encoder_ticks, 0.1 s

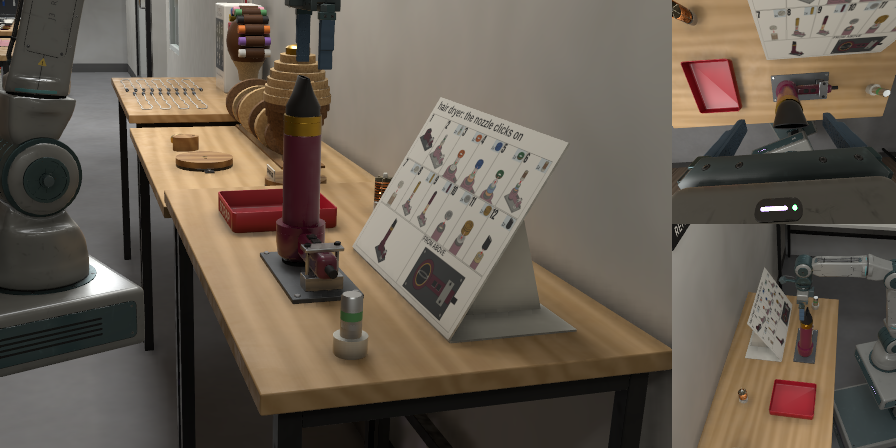R joints 2 6 -19 88 2 86 -1, 461 -139 338, -1 0 -100, -34 -94 0, 110. Torso joints 424. Base. Camera -388 -1275 471, 60 75 -27, 79 -62 3
2072,2115,1836,3055,2066,3031,2038,110,424,0,0,2048

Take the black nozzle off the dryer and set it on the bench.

2072,2109,1835,3071,2065,3021,2040,110,424,0,0,2048
